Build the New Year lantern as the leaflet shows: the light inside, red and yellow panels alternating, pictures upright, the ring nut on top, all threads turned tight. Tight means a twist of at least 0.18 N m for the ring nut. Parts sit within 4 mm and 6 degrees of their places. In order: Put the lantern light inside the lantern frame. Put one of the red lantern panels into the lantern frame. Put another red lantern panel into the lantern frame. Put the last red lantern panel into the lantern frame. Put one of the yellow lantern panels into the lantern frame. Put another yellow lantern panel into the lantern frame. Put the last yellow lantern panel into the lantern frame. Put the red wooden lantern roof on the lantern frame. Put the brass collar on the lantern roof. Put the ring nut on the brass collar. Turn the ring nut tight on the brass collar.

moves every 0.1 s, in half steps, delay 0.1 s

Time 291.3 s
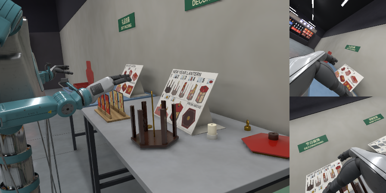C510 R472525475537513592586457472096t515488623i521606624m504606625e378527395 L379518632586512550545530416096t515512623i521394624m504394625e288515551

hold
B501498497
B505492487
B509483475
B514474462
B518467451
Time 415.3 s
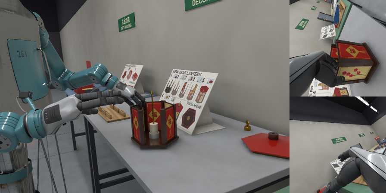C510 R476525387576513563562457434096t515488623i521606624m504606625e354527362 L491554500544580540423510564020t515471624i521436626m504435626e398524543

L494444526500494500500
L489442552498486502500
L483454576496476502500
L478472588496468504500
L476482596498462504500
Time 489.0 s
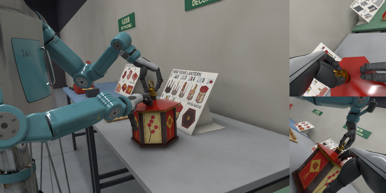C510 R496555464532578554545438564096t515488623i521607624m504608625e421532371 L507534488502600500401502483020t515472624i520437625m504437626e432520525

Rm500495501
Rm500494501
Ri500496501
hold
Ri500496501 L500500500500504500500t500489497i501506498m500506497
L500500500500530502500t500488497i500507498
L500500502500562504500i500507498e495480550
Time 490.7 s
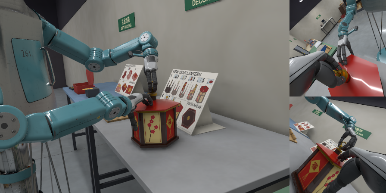C510 R496555464532578554545437564096t515488623i521603625m503605625e421532371 L507534489500600500499500600020t516472624i521437625m504438625e445501534

L502500500500598500500t500497500i500502500m500501500
Rm501498501 L502498500502576500500t500501500i500499500m500499500
L502500500502518500500t500501500i500499500m500499500e514478488
L502500500502458502500t499502500i500498500m500498500
Rm500499500 L500502500502416502500t499502500i500498500m500497500
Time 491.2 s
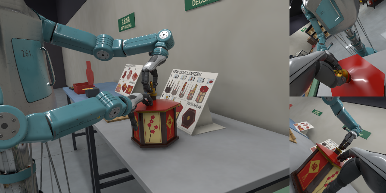C510 R496555464532578554545437563096t515488623i521602625m504604626e421532371 L507534489501600499561500579023t517474625i521435625m504437625e457489521

L498502500500398500500t499505500i500494500m500493500
Rm500500499 L500502500498394500500t499504500i500493500m500493500
L500500500498392500500i500495500
Rm500501500 L502500500498392500500
Rm500501500 L502500500498392500500e443540529
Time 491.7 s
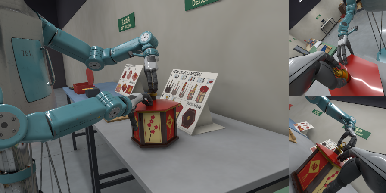C510 R496555464532578555545437563096t515488623i521602625m504604625e422531371 L507534489500600501480499598035t516478625i521428626m504429625e442502538

Rm500501500 L502502498498392500500
Rm500501500 L502500498500392500500
L502500500500392500500
L502500500500390500500t500495500i500503500m500503500
L502502500500390500500t500493500i500509500m500508500
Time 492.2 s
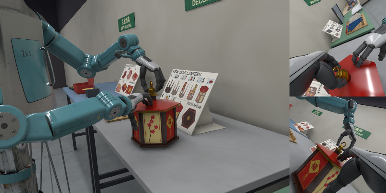C510 R496555464532578554545437563096t515488623i521602625m504606625e421532371 L507534488500600500404500529035t515478625i521428626m504428625e432512538

L502502500500394500500i500511500m500510500
L502502500500404500500t500494500i500506500m501505500
L502500498502424500500t500499500i500501500m501500500
L500502500502482502500t500494498i500503499m500500499
L500502500502542502500t501489497i499506498m500503498
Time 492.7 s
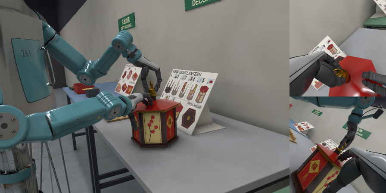C510 R496555464532578554545437563096t515488623i521602625m504606625e421532371 L508534488501600499411500454022t515473625i521436626m504435626e437517523

L498502502502584500500t501487496i499508497m500505498
L498500502500602500500
L500500502500608502500t499488497i500508498m500505499
L500500502500610502500
L500500502498610500500i500508498
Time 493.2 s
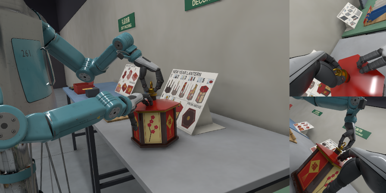C510 R496555464532578554545437563096t515488623i521602625m504606625e421532371 L507534488500600501404499529019t517471624i521437625m504436625e432511539

L500500504498610500500
L502500504498610500500
L502500502498610500500
L504500502498610500500
L504500502500610500500
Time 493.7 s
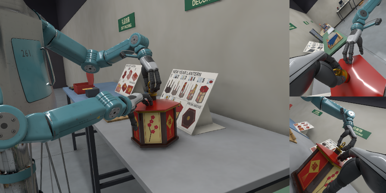C510 R496555464532578554545437563096t515488623i521602625m504606625e421532371 L507534488500600501461500592019t517471624i521438625m504437625e438503541

L504500500500610500500
Ri501488502 L504500500500608500500t498491498i499506499m500503499
L504500500500598502500t499497499i500502499m500501499
L502498498500576502500t500501500i500499500m500499500
L502498498500518500500t500501500i500499500m500498500
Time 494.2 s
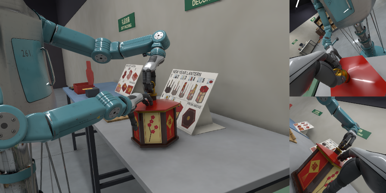C510 R496555464532578554545437563096t515488623i521602625m504606625e421532371 L507534489500600500551500586019t517471624i521437626m504437625e455491525

L502500498500460500500t499502500i500498500m500498500
L500500500500418500500t499502500i500498500m500497500
Ri499488503 L500500500500400500500t499505499i500493499m500494500
L500500498498392500500t499505500i500492500m500494501
L502500498498392500500m500495500
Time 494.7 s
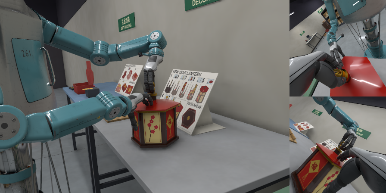C510 R496555464532578554545437563096t515488623i522602625m504606625e421532371 L507534489500600501518499598027t517475624i522434625m504433625e449496532

L502500500498392500500t499501500i500497500
L502500500498392500500t499500500
Ri500488502 L500500498498392500500i499501500
L500500498498392500500t499500500
L502502500500392500500e485538472
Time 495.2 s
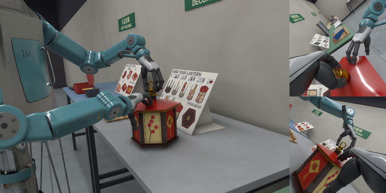C510 R496555464532578555545437563096t515488623i521601625m504606626e421532371 L507534488500600501429499570036t516478624i521428625m504428625e434506543

L504502500500392500500t500497500i500502500m501502500
L502500498500390500500t500492500i500508500m501508500
L502500500500392500500t500497500i500504500m500503500
L502502500502404500500t500495499i500504499m500501500
L502502500502424500500t500491498i500506498m500502499
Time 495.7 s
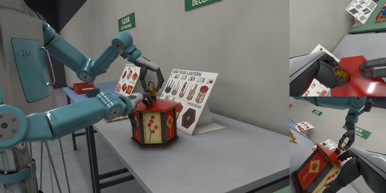C510 R496555464532578554545437563096t515488623i521601625m504606626e422532371 L507534488500600499402500481025t515473624i521433626m504433625e435515531

L500502500502482500500t501486497i500508498m500504499
L500500500502542502500t501490498i500506499
L500500502502584502500t501491498i500506499
L500502502500602502500t500490497i500506498
L500502502500608500500
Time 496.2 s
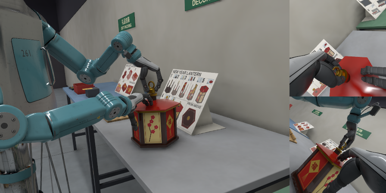C510 R496555464532578554545437563096t515488623i521601625m504606626e421532371 L507534488500600500400500490020t517470624i521436625m504435624e433514534

L500500502500610500500t499489497i499507498m500503499
L502500504498610500500
L502500504498610502500t498490497
L502500504498610500500
L504500502498610500500
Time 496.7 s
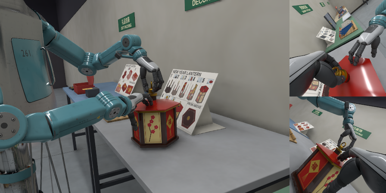C510 R496555464532578554545437563096t515488623i521601625m504606626e421532371 L507534488500600501429499570019t517470624i521437624m504435624e434506543

L504500502498610500500
L504500500498610500500
L504500500500610500500
L504498498500608500500t498492498i500505499
L504498498500598500500t499497500i500502500m500501500
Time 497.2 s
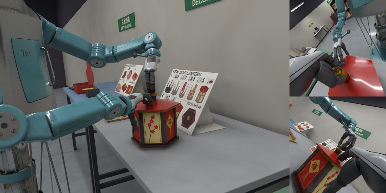C510 R496555464532578554545437563096t515488623i521601625m504606626e421532371 L507534489500600500517500598019t517470624i521437624m504435624e449496533

L502498498500582502500t500501500i500499500m500499500
L502498496500552502500t500501500i500498500m500498500
Lt500501500i500498500m500497500
Lt499501499i500497500m500497500
Lt499503499i500496500m500496500
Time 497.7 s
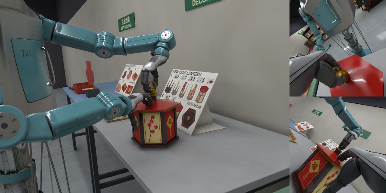C510 R496555464532578554545437563096t515488623i521601625m504606626e421532371 L507534489500600500568500573024t518473624i521435625m504433624e459486519

Lm500498500
Lt499502500
L500500500500496500500t499501500
L502502500500470500500t499500500
L502502500500438498500t500499500
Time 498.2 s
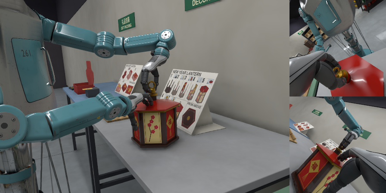C510 R496555464532578554545437563096t515488623i521601625m504606626e421532371 L507534489500600500568500573030t517476624i521431625m504430624e459486519

L502502502500412498500
L500500502498398500500t499501500i500499500m500499500
L500500500498392500500t499502501i500498501m500498501
L500500500498392500500
L500500498498392500500t499502501
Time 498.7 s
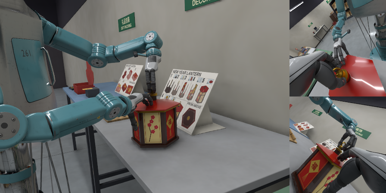C510 R496555464532578554545437563096t515488623i521601625m504606626e422532371 L507534489500600501489499599033t516477624i521430625m504429625e442501539

L502500498498392500500t499501500i500499500
L502500498498392498500
L502500500498392498500
L502500500498392500500
L502500500498392500500t500497500i500504500m500503500
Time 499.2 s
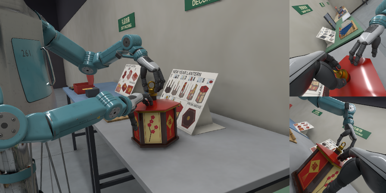C510 R496555464532578554545437563096t515488623i521601625m504606626e422532371 L507534488500600501417500555035t515478624i521428626m504429625e433507543

L504502498500392500500t500492500i500509500m500508500
L502502500500392500500t500498500i500502500m500501500
L502500500502402500500t500494499i500504499m500502499
L502500500502424500500t500501500i500505500m500504500
L500502500502482502500i500505500m500505500
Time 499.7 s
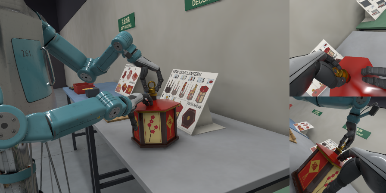C510 R496555464532578554545437563096t515488623i521601625m504606626e421532371 L508534488501600499406500465026t515474624i521433625m504432625e437514528

L500504500502542502500i500499500
L498504502502584502500t500497500i500502499m501500500e475480572
L498502500500602502500t500492498i500505498m501501499
L498500500500608502500t501487497i500509498m501502499
L500500500498610500500i500509498m500503499
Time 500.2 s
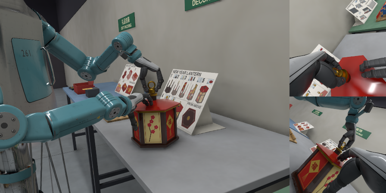C510 R496555464532578554545437563096t515488623i521601625m504606626e421531371 L508534488500600501400500500022t516473624i521436625m504436625e434512536

L500500502498610500500t500488497i499509497m500504498
L500500502498610500500i499509497
L502500502498608500500t500488497m500504499
L502500502498608500500
L502500502500610500500
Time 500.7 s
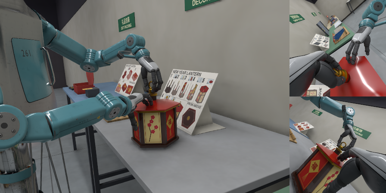C510 R496555464532578554545437563096t515488623i521601625m504606626e421532371 L507534488500600501444500583020t516472624i521438625m504437624e436502544

L502500502500610500500
L504500502500610502500
L504500500500608502500t500491498i500507498m500502499
L504500500500598500500t500497500i500502500m500501500
L502498500500578500500t500501500i500499500m500499500
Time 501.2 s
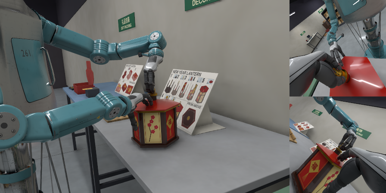C510 R496555464532578554545437563096t515488623i521601625m504606626e421532371 L507534489500600500544500590020t517472624i521438625m504437625e456490525

L502498498500520500500t499501500i500499500m500498500
L502500498500458500500t499502500i500498500m500498500
L500502500500416500500t499502500i500498500m500497500
L500500500500400500500t499505500i500493500m500493500
L500500500498394500500t499504500
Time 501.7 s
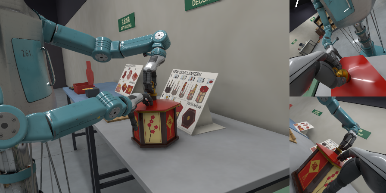C510 R496555464532578554545437563096t515488623i521601625m504606626e422532371 L507534489501600501536499593025t517475625i521435625m504435625e453492529

L502500500498392500500t499502500
L502500500498392500500
L500500498498392500500
L500500498498392500500
L502500498498392500500
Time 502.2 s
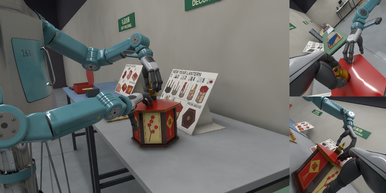C510 R496555464532578554545437563096t515488623i521601625m504606626e422531371 L507534489500600501444499583035t516478625i521429625m504428625e436502544

L502500498498392500500
L502502500498390498500t500496500i500503500m500502500
L504500500500390498500t500493500i500509500m500508500
L504500500500392500500i500510500m500510500
L502500500500404500500t499495500i500506500m500505500
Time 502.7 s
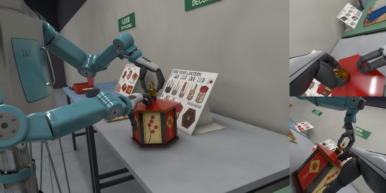C510 R496555464532578554545437563096t515488623i521601625m504606626e422532371 L508534488500600500400500500029t516475625i521431626m504431625e434510538

L502502500502424502500t500500499m500505500
L500502500502482502500t500495499i499503499m500500499
L500502500502542502500t501490497i499506498m500503498
L498502502502584500500t501487497i499507498
L498502502500602500500t500491498i500506498
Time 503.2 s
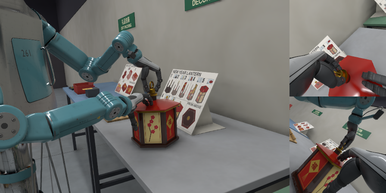C510 R496555464532578555545437563096t515488623i521601625m504606626e421532371 L508534488500600500406500465021t516472624i521437625m504436625e437513529

L498500502500608502500t499490497
L500500502500610502500t499489497i500507497m500503499
L500500502498610500500i500508498
L500500502498610500500
L502500502498608500500
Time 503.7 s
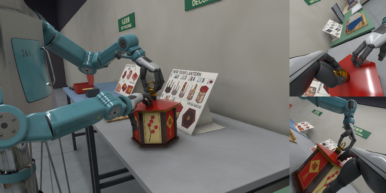C510 R496555464532578554545437563096t515488623i521601625m504606626e421531371 L507534488500600501417499555019t516471624i521438625m504436625e433505545

L504500502498608500500m501504499
L504500502498610500500
L502500502500610500500
L504500500500610500500
L504500500500608500500t499492498i499505498m500502499
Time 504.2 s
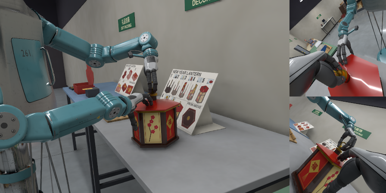C510 R496555464532578554545437563096t515488623i521601625m504606626e421532371 L507534489500600500498500600019t516471624i522438625m504436625e445497538

L504500500500600500500t500497500i500502500m500501500
L502500498500582502500t500501500i500499500m500499500
L502498498500550502500i500499500m500499500
Lt499502500i500498500m500498500
Lt499502500i500498500m500497500
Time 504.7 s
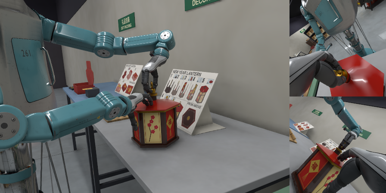C510 R496555464532578554545437563096t515488623i521601625m504606625e421532371 L507534489500600500568500573022t518473624i522436626m504435625e459485519

Lt498505500i500493500m500494500
Lt498506500i500493500
Li499494500m500496501
Lt499501500
L500502500500496500500
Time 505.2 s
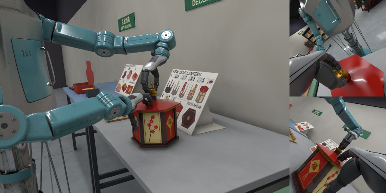C510 R496555464532578554545437563096t515488623i521601625m504606626e421532371 L507534489500600500568500573035t516479624i522429626m504430625e459485519

L500502500500470500500m500499500
L502502500500438500500
L500500502500412500500
L500500500500400500500
L500500500498394500500e428542581
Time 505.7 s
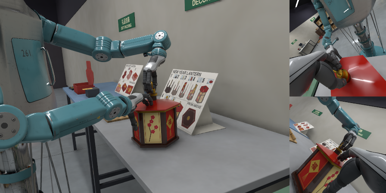C510 R496555464532578554545437563096t515488623i521601625m504606626e422531371 L507534489500600501536499593035t516478624i521428626m504428626e453492529

L502500500498392498500
L502500500498390498500
L502500498498392500500
L500500498498392500500
L502502498498392500500
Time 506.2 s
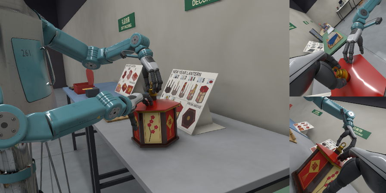C510 R496555464532578554545437563096t515488623i521601625m504606626e422531371 L507534489500600501444499583035t516478624i521428626m504428626e437500545

L502502498498392498500
L502500500500392498500t500497500i500504500m500503500
L502500500500390500500t500491500i500509500m500509500
L502500500500392500500t500498500i500502500m500501500
L502502500500402500500t500493499i500504499m500502499
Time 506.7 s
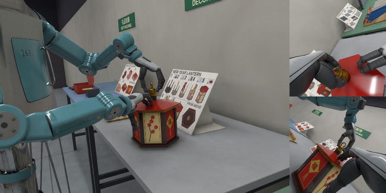C510 R496555464532578554545437563096t515488623i521601625m504606626e422531371 L508534488500600500400500501030t516476624i521431626m504431626e435508540

L502500500502424500500t500497500i500505500m500504500
L502502500502482502500t500496500m500505500
L502502500502542502500t500502500i500499500m500505500
L498502502500584502500t500496499i500502499m500500499
L498502502500602500500t500490497i500504498m500501499
